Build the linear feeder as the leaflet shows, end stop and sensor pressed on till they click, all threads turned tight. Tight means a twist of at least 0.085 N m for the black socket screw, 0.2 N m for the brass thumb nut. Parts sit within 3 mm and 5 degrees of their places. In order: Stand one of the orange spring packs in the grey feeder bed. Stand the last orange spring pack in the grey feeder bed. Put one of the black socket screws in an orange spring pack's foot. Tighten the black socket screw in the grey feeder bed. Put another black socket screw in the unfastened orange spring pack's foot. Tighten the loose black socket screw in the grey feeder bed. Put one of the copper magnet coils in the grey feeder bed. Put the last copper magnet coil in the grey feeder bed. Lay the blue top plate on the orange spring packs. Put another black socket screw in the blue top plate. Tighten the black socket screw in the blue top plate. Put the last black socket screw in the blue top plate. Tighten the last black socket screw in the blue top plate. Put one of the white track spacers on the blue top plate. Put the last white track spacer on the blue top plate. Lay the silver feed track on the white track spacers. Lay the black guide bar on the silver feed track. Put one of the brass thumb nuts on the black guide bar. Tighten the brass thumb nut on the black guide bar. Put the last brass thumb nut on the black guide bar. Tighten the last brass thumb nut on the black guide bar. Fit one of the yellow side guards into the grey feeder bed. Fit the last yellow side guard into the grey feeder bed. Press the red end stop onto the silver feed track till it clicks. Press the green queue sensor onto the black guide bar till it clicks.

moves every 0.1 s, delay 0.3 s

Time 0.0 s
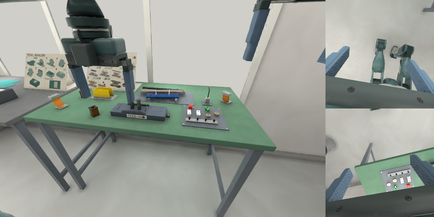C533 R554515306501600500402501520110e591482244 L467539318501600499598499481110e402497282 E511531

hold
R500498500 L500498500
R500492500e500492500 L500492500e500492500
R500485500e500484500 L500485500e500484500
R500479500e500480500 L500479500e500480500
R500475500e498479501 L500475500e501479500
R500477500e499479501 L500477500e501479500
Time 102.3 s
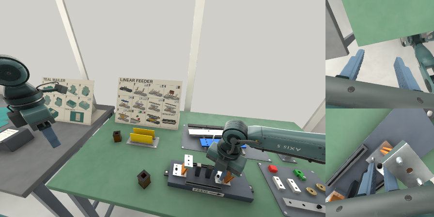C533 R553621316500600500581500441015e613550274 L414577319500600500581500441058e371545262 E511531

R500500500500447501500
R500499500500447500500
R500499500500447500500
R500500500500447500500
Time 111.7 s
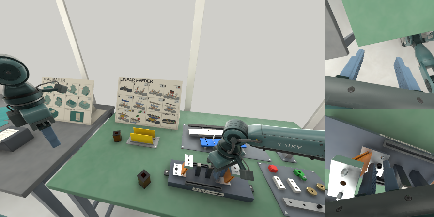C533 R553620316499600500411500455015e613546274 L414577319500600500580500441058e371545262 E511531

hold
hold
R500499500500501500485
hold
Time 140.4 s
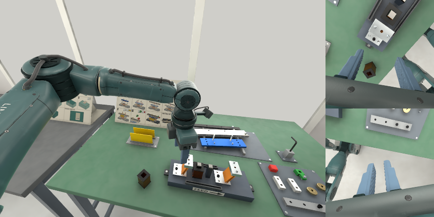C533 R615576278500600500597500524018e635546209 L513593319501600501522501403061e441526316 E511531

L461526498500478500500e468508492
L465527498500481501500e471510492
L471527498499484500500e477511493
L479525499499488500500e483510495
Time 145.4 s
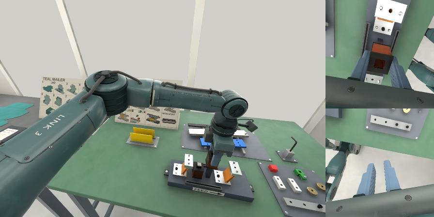C533 R615576278500600500597500524018e635546209 L544599319500600500482500402036e470533314 E511531

L499500500
L499501500501500499500
L500502500
L500503500
L499503500500500499500
L499504500
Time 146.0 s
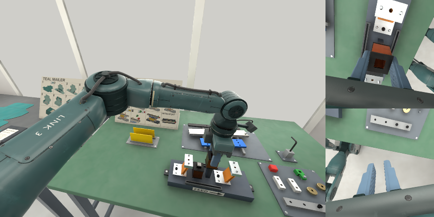C533 R615576278500600500597500524018e635546209 L544599319501600501482501402036e470533314 E511531

L500505500
L500505500
L500504500
L500504500
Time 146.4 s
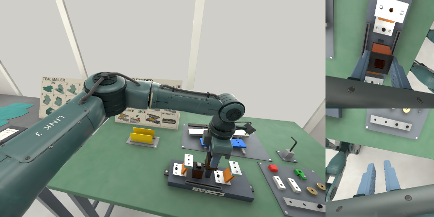C533 R615576278500600500597500524018e635546209 L544601319502600501482501402036e469534315 E511531

L500505500
L500505500
L500505500
L500505500
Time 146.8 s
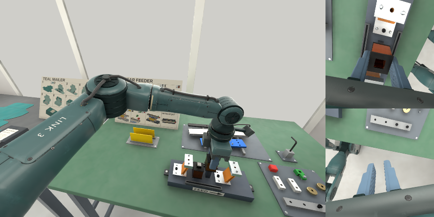C533 R615576278500600500597500524018e635546209 L544603319502600501482501402036e469536315 E511531

L499505500
L499505501
L500505501
L500505501
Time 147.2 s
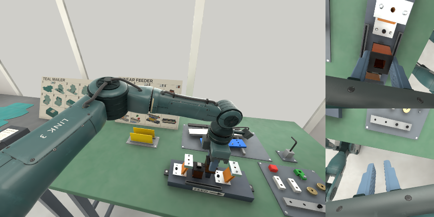C533 R615576278500600500597500524018e635546209 L544606319502600501482501402036e470537315 E511531

L499505500
L499505501
L499505501
L499505501
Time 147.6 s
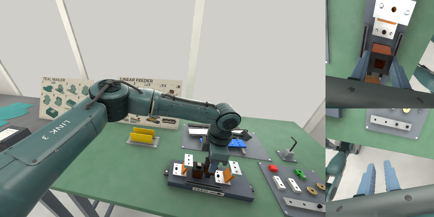C533 R615576278500600500597500524018e635546209 L544608319502600500482501402036e470539315 E511531

L499505501
L499505501
L499505501
L499505501e503498499
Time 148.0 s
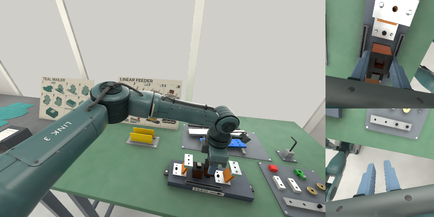C533 R615576278500600500597500524018e635546209 L544611319502600500482501402036e470540315 E511531

L499505501e503498499
L499505501e501501500
L499505501
L499505501
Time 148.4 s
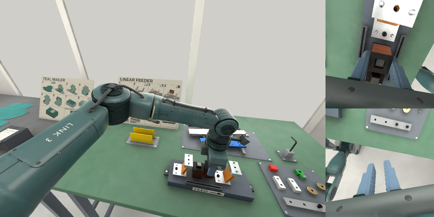C533 R615576278500600500597500524018e635546209 L544613319502600500482501402036e470540315 E511531

L499505501
L499504501
L499503501
L499503501
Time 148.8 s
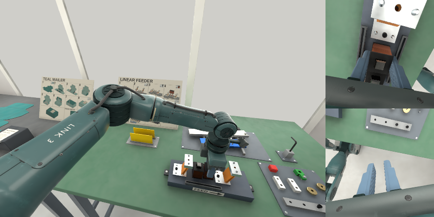C533 R615577278500600500597500524018e635546209 L544616319502600500482501402036e471542315 E511531

hold
hold
L500499500500500500500
hold
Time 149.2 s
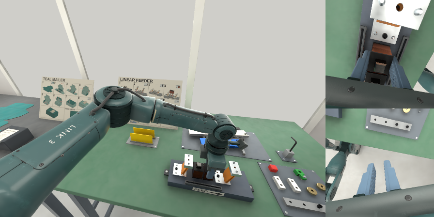C533 R615576278500600500597500524018e635546209 L544617319502600500482501402036e471543315 E511531

hold
hold
L500500500500500500510
L500500500500500500509
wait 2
R499499502500499500540 L500498500
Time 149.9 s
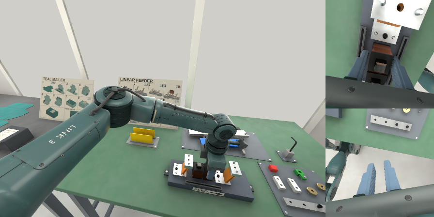C533 R615576278500600500597500524018e635546209 L544617319502600500482501402046e471543315 E511531

R498497505500498500540 L499493500501500500500
R495496512500495500540 L499486501
R490497524500490500534 L498476501
R485501534500485500500 L492468500500498500500
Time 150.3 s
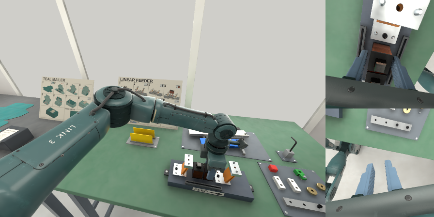C533 R615576279500600500597500525026e635545210 L544616319502600500482501402045e471543315 E511531

R482506541500482499500 L480465500500495500500
R480509545500481499500 L467466500499492501500e468474503
R479511545500481500500 L457471500499489501500
R480512545501481500500 L452476500500488500500
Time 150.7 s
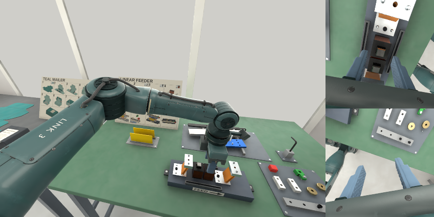C533 R610576291500600500591500541062e635543220 L541605319502600501484502401045e468537316 E511531

R480514545501480500500e487495542 L450479500500488500500
R480515544501480500500 L448481501499487501500
R481516544501481500500 L447484501499487501500
R481518544501481500500 L447485500500487500500e448491487
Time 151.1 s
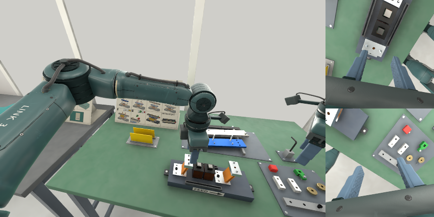C533 R600581311500600499575500566064e632540241 L522592319502600502500502400045e450528317 E511531

R481520544501481500500 L446486500500487501500e449491483
R482521542501482500500 L446488501499487501500e450497481
R483524542500482500500 L446489502499487500500e451503478
R483527542501482500500 L447490503499486501500e453504475
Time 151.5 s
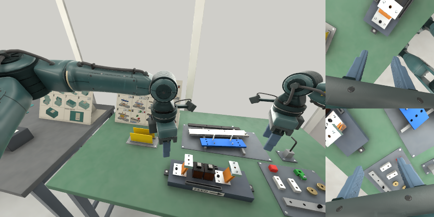C533 R592588330500600500552500586064e624540259 L499585319502600502520502402045e427523313 E511531

R483529540501483500500 L447490505499486501500e455506472
R485532536501484500500 L447491507500487501500e459509471
R487534531501486500500 L446492508500487501500e462511469
R490534524501490500500 L447493507499487500500
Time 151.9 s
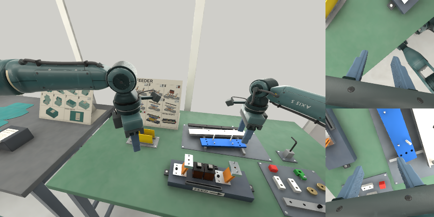C533 R583600348500600500526501596064e611544276 L476580320501600501540501408045e405523303 E511531

R495531516501494499500 L446493504499487500500
R498525509501497499500 L446494502500487501500
R499517504501498500500 L446495499500487501500
R500510501 L448496496500487501500
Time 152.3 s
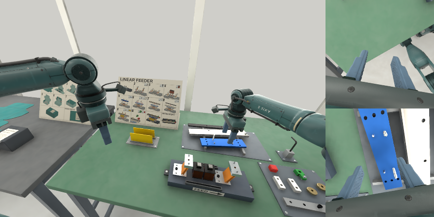C533 R577615361500600499508501600064e596552287 L452577322501600500557500418045e387529289 E511531

R500504500500500500500 L452498494500488501500
L459500493500490501500
L467502495500492500500
L476503497500494500500
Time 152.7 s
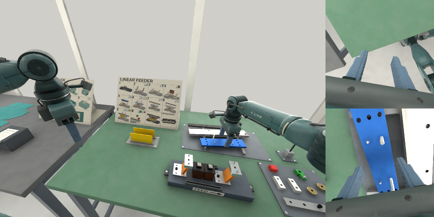C533 R577621362500600500505500600064e592556289 L428575321501600501573500431045e376538274 E511531

L485505498500496501500
L493505499
L498503500
hold
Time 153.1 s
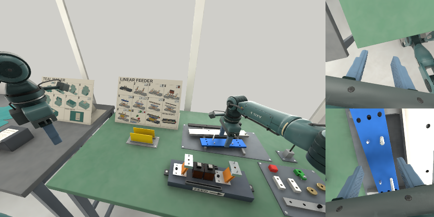C533 R577621362500600500505500600064e591556289 L415576319501600501580500440045e371544264 E511531

hold
R499503501
R498506502500499500500
R498510502 L500500500
R499513501500499500500
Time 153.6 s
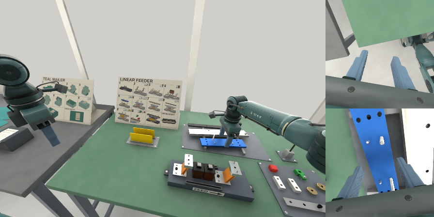C533 R577621362500600500505500600064e591556289 L414577319500600501580500440045e371545262 E511531

R500512500
R500507500
hold
R500501500
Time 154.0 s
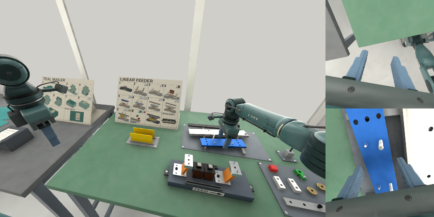C533 R576625363500600500504500600064e589558290 L414577319500600501580500440045e371545262 E511531

R500500500500500500475
R500500500
hold
hold
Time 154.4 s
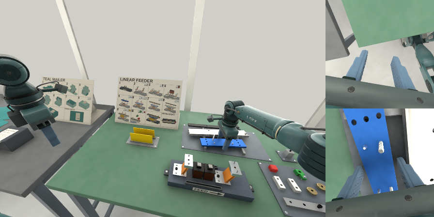C533 R576627363500600500504500600064e589559290 L414577319500600501580500440045e371545262 E511531

hold
hold
R500494500
R500487500
R499476499
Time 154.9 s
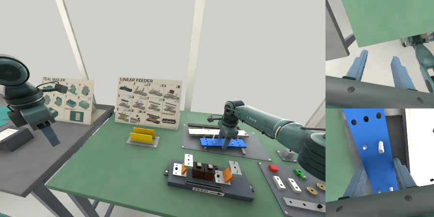C533 R576627363500600500504500600050e589559290 L414577319500600501580500440045e371545262 E511531

R495468496500501500500
R487459488500502500500
R478456479500503500500
R471460471500505500500
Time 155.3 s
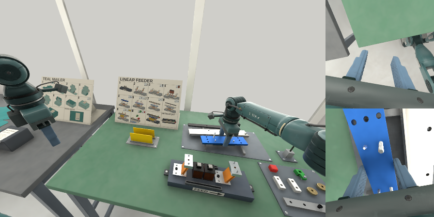C533 R576621362500600500504500600050e590557289 L414577319500600501580500440045e371545262 E511531

R466467466500506500500
R465475464500505500500
R467483466500505501500
R472492472499504501500
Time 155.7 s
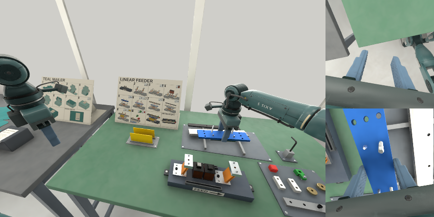C533 R566604352500600500510500599050e599548285 L414577319500600501580500440045e371545262 E511531

R478500478499503500500
R486505487500502500500
R493506494
R498503498
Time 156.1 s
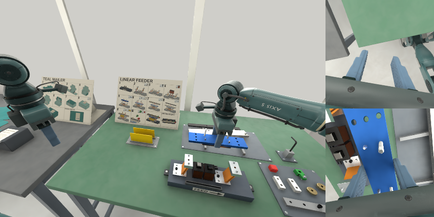C533 R553599339500600500517500599050e603544282 L414577319500600501580500440045e371545262 E511531

hold
hold
R498494495
R496490489
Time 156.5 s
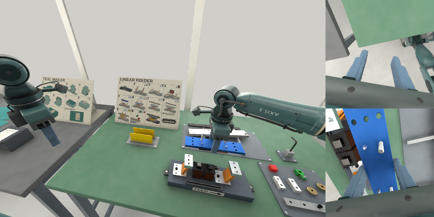C533 R550601336500600500518500598050e603546282 L414577319500600501580500440045e371545262 E511531

R492490478500501500500
R488494468499501500500
R487500467
R489505472
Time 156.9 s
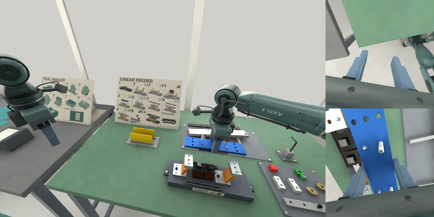C533 R549599333500600500518500598050e604545281 L414577319500600501580500440045e371545262 E511531

R494507482
R497506492e501499499
R499503498
hold
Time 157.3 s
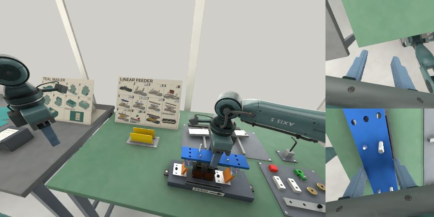C533 R544601319500600500519500598050e608545279 L414577319500600501580500440045e371545262 E511531

hold
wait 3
R500500499
R500501499
R500502500
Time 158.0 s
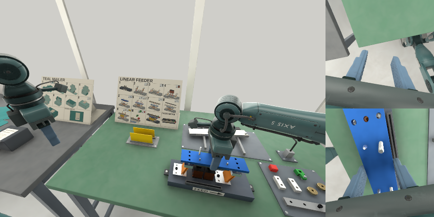C533 R544602318500600499519501598050e608545279 L414576319500600501580500440045e371545262 E511531

R500502500
R500502500
R500502500
R500501500
